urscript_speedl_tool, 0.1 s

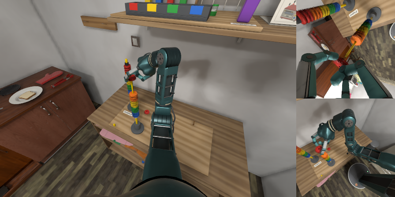R -70 327 474, -60 78 18, 2 24 -97, 47, tips 0 -29 142, -19 -11 99, -40 23 153. Base. Head 23 45. Camera 831, 0 70 71, 100 0 0

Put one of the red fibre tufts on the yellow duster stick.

speedl(in_tool([0.024, 0.005, 0.032, 0.00, 0.00, 0.00]), a=5)
rq_move(198)
set_thumb([0.000, 0.000, 0.000])
set_index([0.000, 0.000, 0.000])
set_middle([0.000, 0.000, 0.000])
set_base([0.000, 0.000, 0.00])
set_head([0.00, 0.00])
